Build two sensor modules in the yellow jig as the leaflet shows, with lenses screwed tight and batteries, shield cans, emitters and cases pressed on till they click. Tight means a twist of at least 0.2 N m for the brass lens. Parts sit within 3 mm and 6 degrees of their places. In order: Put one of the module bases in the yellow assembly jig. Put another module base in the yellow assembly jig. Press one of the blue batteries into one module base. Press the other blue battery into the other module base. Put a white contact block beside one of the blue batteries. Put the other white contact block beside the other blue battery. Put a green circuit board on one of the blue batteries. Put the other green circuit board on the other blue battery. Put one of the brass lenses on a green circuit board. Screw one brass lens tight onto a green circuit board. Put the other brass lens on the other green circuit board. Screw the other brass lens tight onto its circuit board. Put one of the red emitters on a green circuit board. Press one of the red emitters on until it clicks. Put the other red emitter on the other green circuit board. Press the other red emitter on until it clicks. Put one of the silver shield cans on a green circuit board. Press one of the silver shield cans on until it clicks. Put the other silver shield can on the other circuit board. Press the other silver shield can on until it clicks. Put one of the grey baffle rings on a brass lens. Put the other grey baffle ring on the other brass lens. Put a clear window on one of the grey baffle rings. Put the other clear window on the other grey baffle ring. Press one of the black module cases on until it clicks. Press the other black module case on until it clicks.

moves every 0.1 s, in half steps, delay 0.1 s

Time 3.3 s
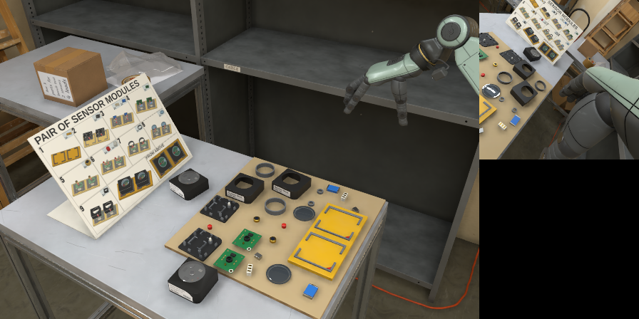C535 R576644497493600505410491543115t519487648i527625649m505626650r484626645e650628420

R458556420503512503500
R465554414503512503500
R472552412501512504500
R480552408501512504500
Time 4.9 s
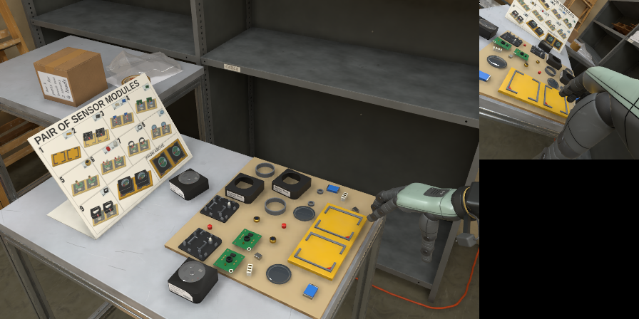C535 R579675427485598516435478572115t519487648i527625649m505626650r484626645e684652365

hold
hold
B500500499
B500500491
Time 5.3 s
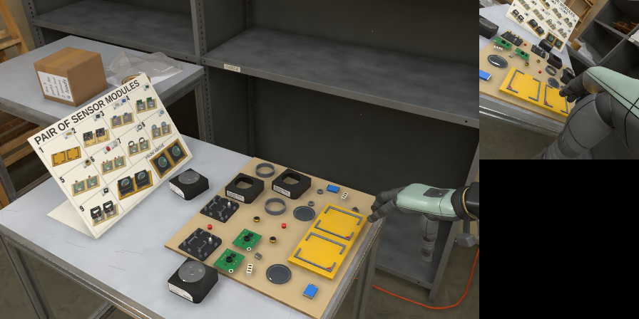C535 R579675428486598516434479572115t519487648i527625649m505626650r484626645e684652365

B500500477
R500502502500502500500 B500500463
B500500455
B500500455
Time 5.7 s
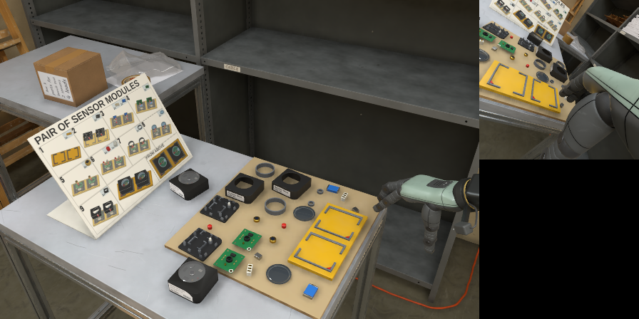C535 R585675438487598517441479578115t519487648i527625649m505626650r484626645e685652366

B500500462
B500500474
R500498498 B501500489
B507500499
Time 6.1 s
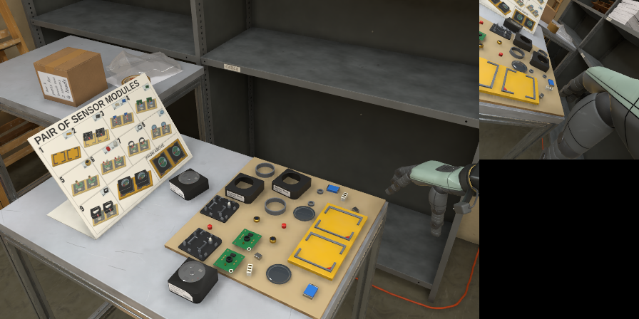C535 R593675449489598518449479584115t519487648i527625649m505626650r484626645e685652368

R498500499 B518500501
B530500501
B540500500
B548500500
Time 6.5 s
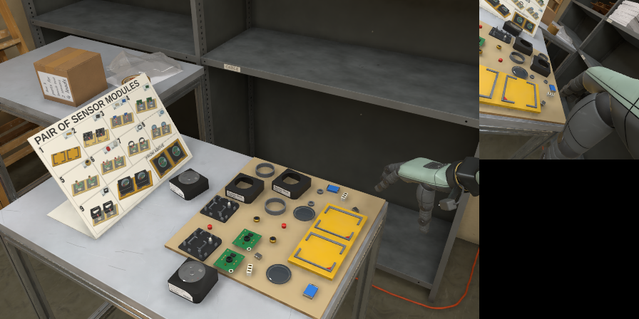C535 R584674452488598518449478583115t519487648i527625649m505626650r484626645e678652371

B553500500
B554500500
B553500500
B549500500
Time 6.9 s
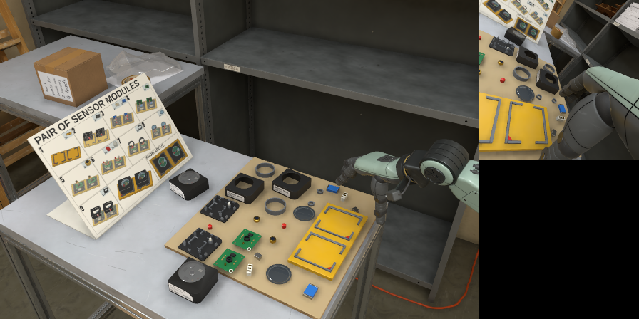C535 R562675460489598518449479584115t519487648i527625649m505626650r484626645e657652378

B542500500
B533500499
B522500499
B510500500
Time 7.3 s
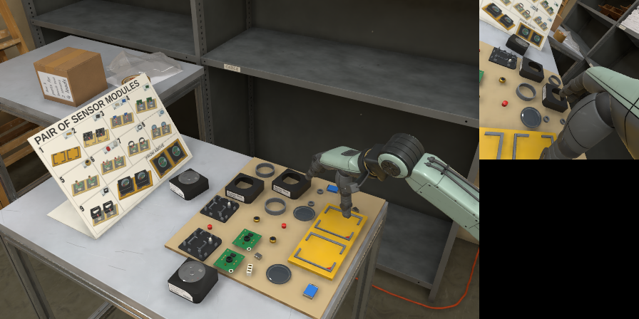C535 R545675467489598518449479584115t519487648i527625649m505626650r484626645e639652385

hold
hold
hold
hold
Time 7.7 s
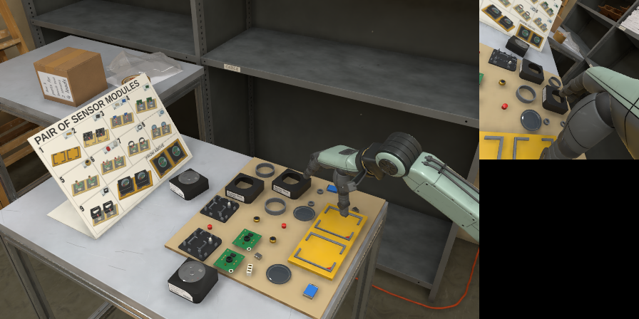C535 R545675467489598518449479584115t519487648i527625649m505626650r484626645e637652386

hold
hold
hold
hold
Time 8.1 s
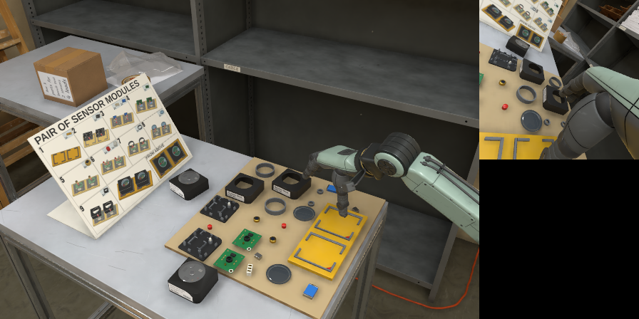C535 R545675467489598518449479584115t519487648i527625649m505626650r484626645e637652386

Ri499500500m500496500
Ri497500500m500472496r500482501
Ri494500500m501440475r500449490
Ri494500499m502439453r502427457
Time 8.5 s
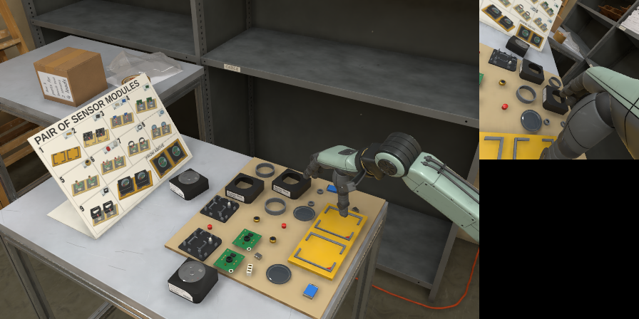C535 R545675467489598518449479584102t519487648i524625649m505592643r484602645e637652386

Rm502462450r503445438
Rm502486470r502478449
Rm501496490r501499480
Rm500498494r500500493
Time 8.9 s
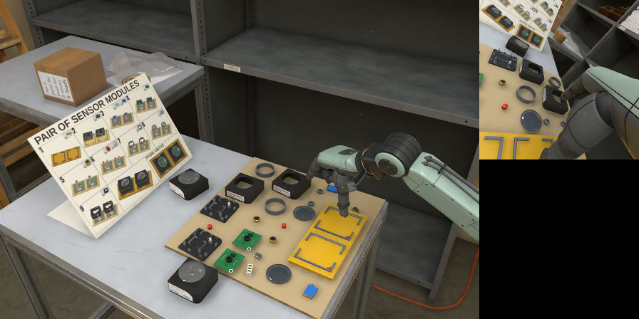C535 R545675467489598518449479584081t520487647i520620650m508553595r486548584e637652386

Rt500501500i499500500r500500497
R491500498500496500500t500504501i499497500m500500496
R478500495498492499500t500507501i500494500
R456500490498482499500t500509501i500491500
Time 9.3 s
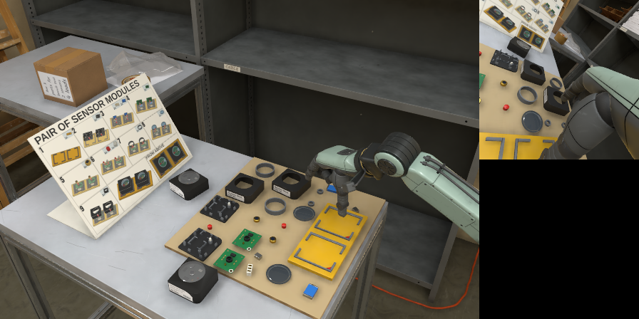C535 R543675466489598518448479583076t520490648i519617650m508552590r486549580e637652386

R435498487497474497500t500511500i500491499
R422498484495470497500t500511500i500490500
R417500481495466497500t500511500i500497500
R415500481495466495500t500505500i500496500
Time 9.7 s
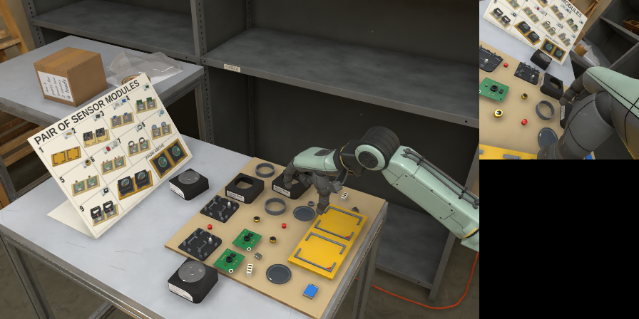C535 R529675463488599513432483571056t520503649i520605650m508552590r486549580e628651391

R415498481495466495500t500504500
R415498481495466497500t500506500i500492500m500500499r500500499
R415498481495466497500t499500500i500499500m500500501r501500500
R415498480497466495500t499500500i500501500m500500501
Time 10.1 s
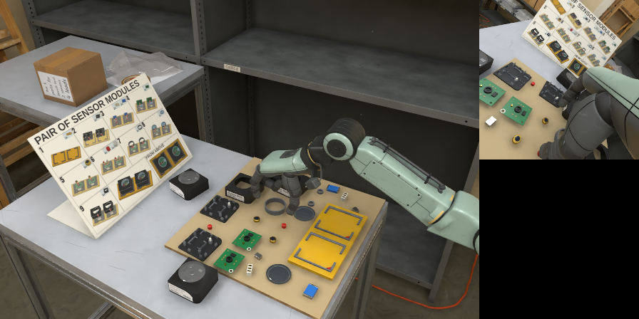C535 R507675459491599506413489548046t520510649i520599650m508552589r487549579e611647402

R415500480497466495500t500499500
R415502480497466497500
R415506481497466497500m500500499r499500500
R420518482497468495500
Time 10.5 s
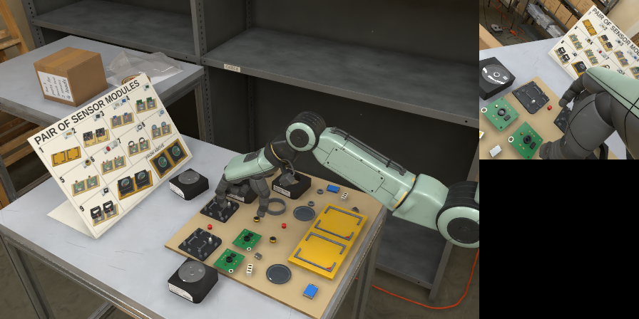C535 R491675455494600502404494527049t520509649i520602650m508552590r487549580e599642408

R423530482499470496500
R430536484500472498500
R441534486500476498500
R448532488500480498500
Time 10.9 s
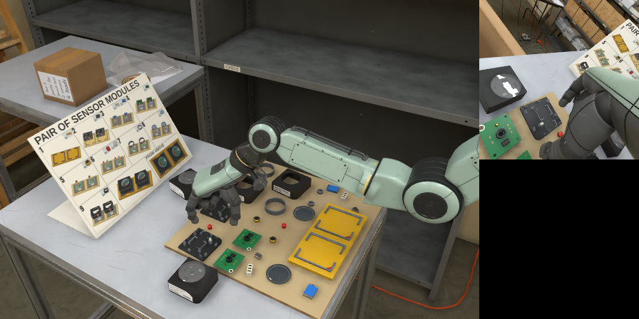C535 R474682451498600500400498505049t520509649i520602650m508552589r486549580e584632414

R456530490500484498500
R465524492500486500500
R478514495500492500500
hold
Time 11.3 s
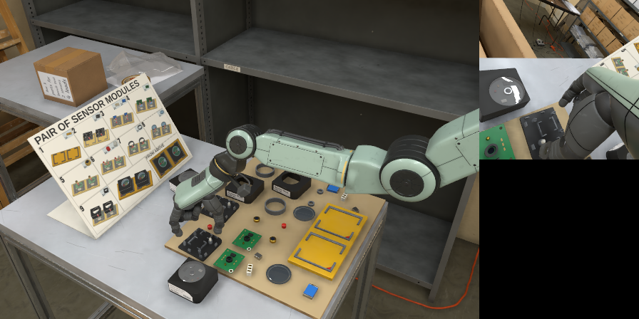C535 R465688449500600499400500493049t520509649i520602650m508552589r486549580e572622418

hold
R502500500500500502500
hold
hold
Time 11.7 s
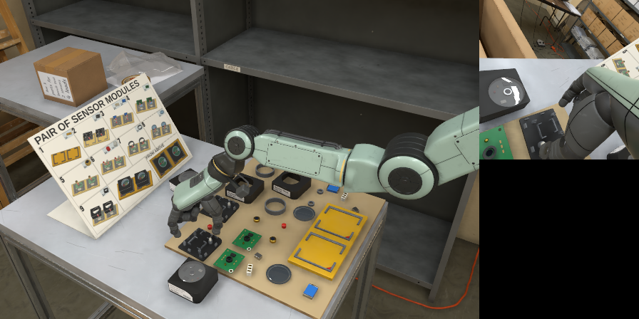C535 R465688449500600500400500492049t520509649i520602650m508552589r486549580e571621418

hold
R500502502
R500506502
R500512502
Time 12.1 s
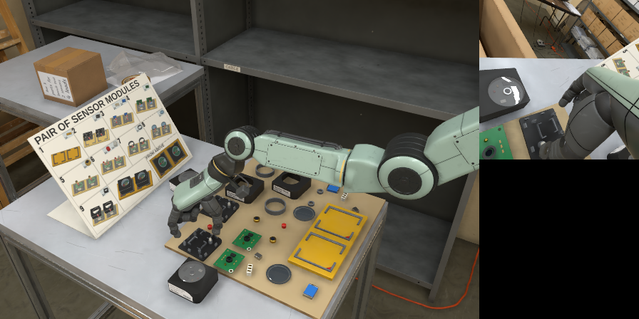C535 R465689449500600500400500492049t520509649i520602650m508552589r486549580e571621418

R500518502
R498520500
R498518500
R500514500502500500500
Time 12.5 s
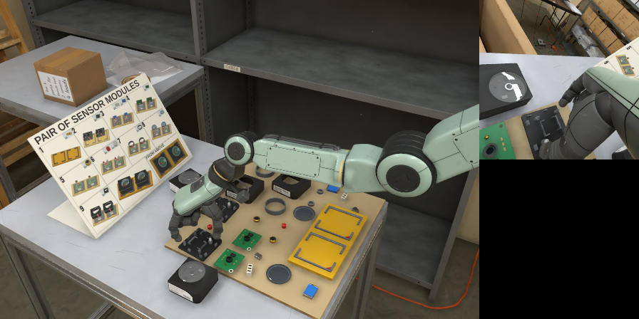C535 R465693449500600500400500492049t520509649i520602650m508552589r486549580e571620419

R502512500
R502508500
R500504500
hold
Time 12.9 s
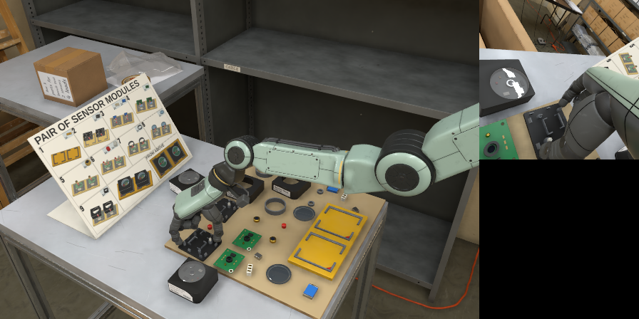C535 R465695449500600500400500492049t520509649i520602650m508552589r486549580e570620419

hold
Rt500502500i500498500
R500500500t500505500i500495500
Rt500509500i500491500
Rt500511500i500495500
Rt500502500i500498500r500500499
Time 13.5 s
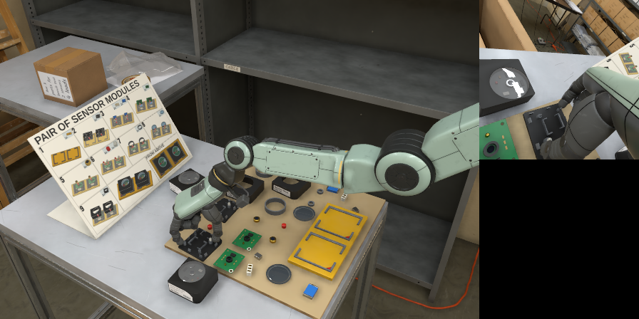C535 R465695449500600500400500492044t519513649i520598650m508552589r486549580e570620419

Rt501504500i501495500m500500497r500500497
Ri501494500m500500496r500500496
Rt500506500i500492500m500500496
Rm500500496r500500497
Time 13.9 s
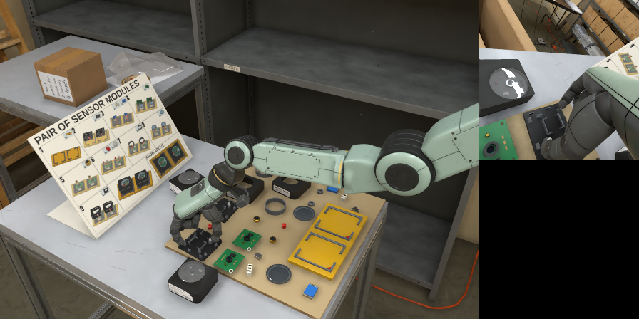C535 R465695449500600500400500492043t520513649i520598650m508553586r486549576e570620419

Rm500500496r500500497
Rt500507499m500500496r500500497
Rt500508499i501492499m500500496r500501497
R500498500m500500496r500501497
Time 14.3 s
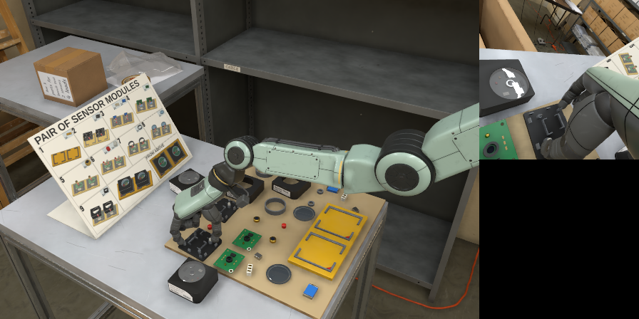C535 R465695449500600500400500492042t519514649i519597650m508553581r486549573e570620419

R500490500
R502480500m500501497r500501497
R508472498500504500500
R518468498500512500500
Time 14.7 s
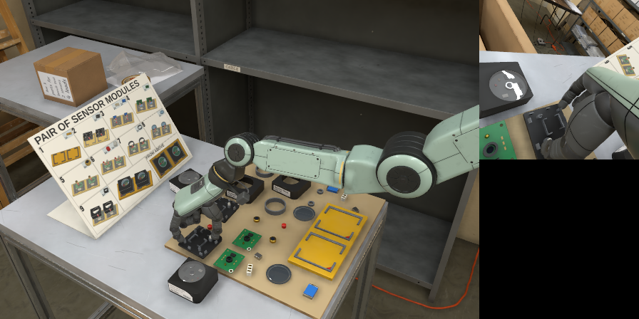C535 R465692449500600501400500493042t519514649i519597650m508553577r486550569e571621419

R534478496500520500500r500501499
R548490494500528500500
R558498492500534500500
R560500494500536498500
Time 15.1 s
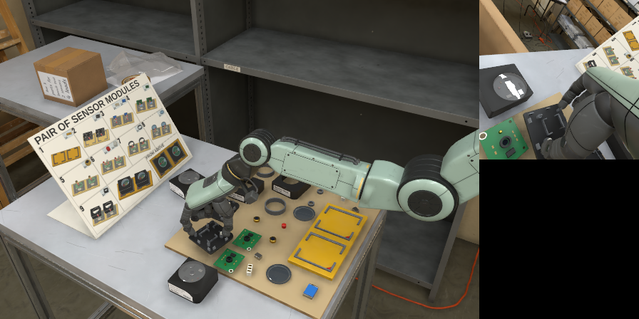C535 R474688448499600501401499511043t519514649i519597650m508554576r486551568e580630413

R560502494500534498500
R560502492500534500500
R560502492500536498500
R560502494500536498500
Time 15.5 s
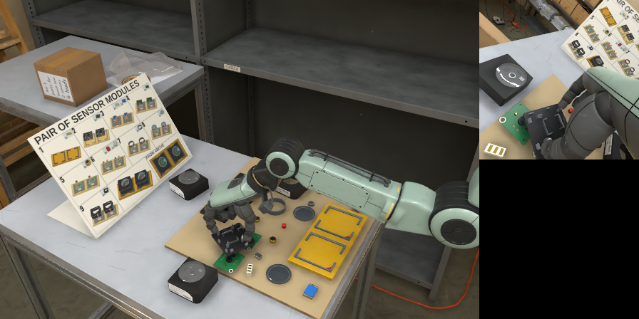C535 R487688447499600500407499537043t519514649i519597650m508554576r486551568e594640405

R560502494500536498500
R560502492500536498500
R558500494500536498500
R560502494500534498500
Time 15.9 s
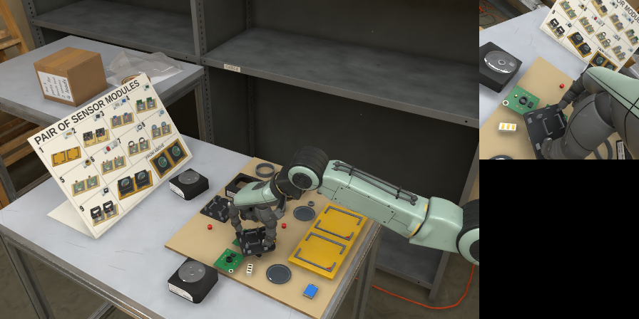C535 R501688445499600500421500561043t519514649i519597650m508554576r486551568e605646399

R560502492501534498500
R560502492501536498500
R560502494500536498500
R560502494500536498500
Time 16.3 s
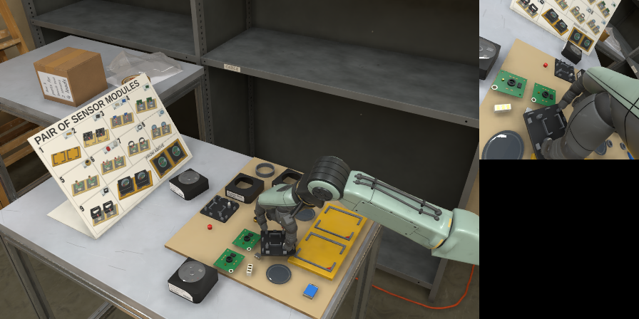C535 R514688443499600500440499580043t519514649i519597650m508554576r486551568e614649394

R558502494500536498500
R558502494500536498500
R560500492500534498500
R560502492500534498500
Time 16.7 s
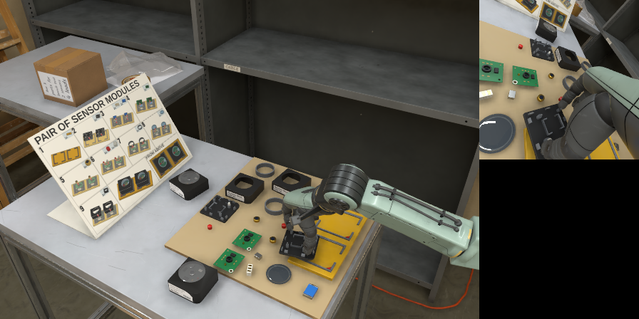C535 R527688442499600500465500593043t519514649i519597650m508554576r486551568e622650391

R550502494501530498500
R540502496501524498500
R524506498500516498500
R510510498
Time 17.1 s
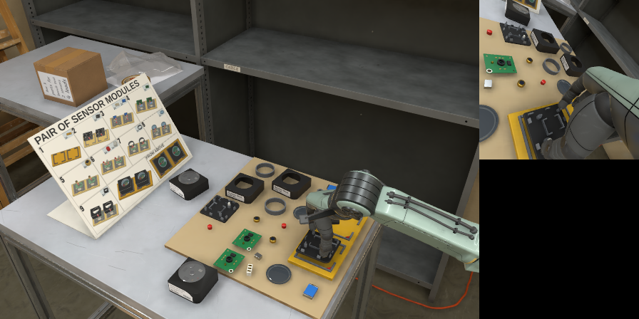C535 R538688441499600501485499599043t519514649i519597650m508554576r486551568e628651388

R502508500
R500504500500500498500
R500500500
hold
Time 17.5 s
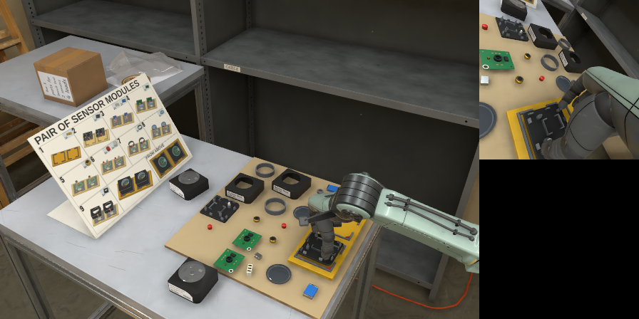C535 R538689440500600500486500599043t519514649i519597650m508554576r486551568e628651388

hold
R500502500
R498504500
R498506500500498500500
R500508500
